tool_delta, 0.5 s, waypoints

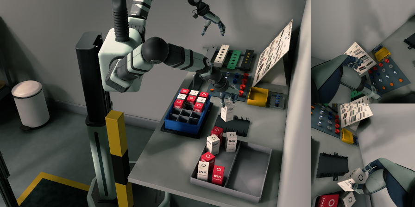R 285 874 1202, 1 100 0, 93 0 38, 22, tips 13 16 104, 13 63 105, 6 37 53, -8 36 47. L 264 731 1610, 0 100 0, -100 0 10, 81, tips 13 10 103, 18 -89 104, 3 -89 105, -11 -90 102. Base. Camera 1076, -2 58 81, 100 3 0

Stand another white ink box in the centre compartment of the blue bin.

R597463501500500457485t501518496i502483496m500500500r500499501 L500500500500500500500 B500500500
